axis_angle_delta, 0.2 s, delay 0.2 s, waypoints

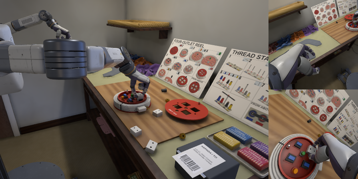R 600 -313 863, -1 1 -100, 99 -11 -1, 13, tips 15 27 124, 15 66 125, 7 45 63, -10 43 56, -22 42 51. L 422 360 1030, -10 -36 -93, -97 23 2, 27, tips 15 -14 124, 21 -77 125, 6 -34 76, -9 -32 67, -20 -34 61. Base. Camera 162 -966 1225, 49 78 -39, 85 -53 0

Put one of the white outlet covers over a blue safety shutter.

right position: 0.0 -0.3 1.2; rotation: 0.97 -0.04 0.23 10.4; gripper: 0.0; thumb: 0.2 1.8 -0.5; index: 0.3 -1.8 -0.6; middle: 0.0 0.0 0.0; ring: 0.0 -0.1 0.0; little: 0.1 0.0 0.0
left position: 0.1 -0.1 0.1; rotation: 0.43 0.40 0.81 0.2; gripper: 2.8; thumb: -0.1 0.0 0.0; index: 0.0 0.0 0.0; middle: 0.0 0.0 0.0; ring: 0.0 0.1 0.1; little: 0.1 0.0 0.1
base: -0.1 0.0 0.0
